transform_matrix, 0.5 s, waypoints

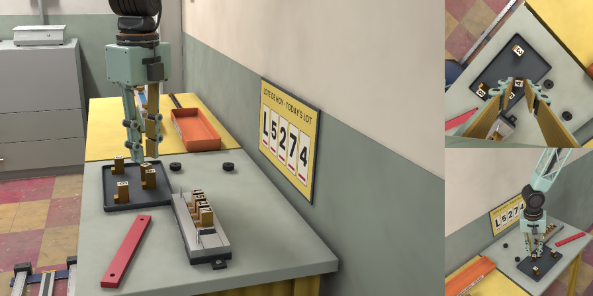R 662 -411 83, 0 0 -100, 58 -82 0, 32. Camera -301 -327 443, 90 -25 -35, -27 -96 0
matrix: 0.818 0.575 -0.002 0.662 0.575 -0.818 0.001 -0.411 -0.001 -0.001 -1.000 0.083; gripper: 0.032

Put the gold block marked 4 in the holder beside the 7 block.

matrix: 0.818 0.575 0.005 0.662 0.575 -0.818 0.002 -0.412 0.005 0.001 -1.000 0.055
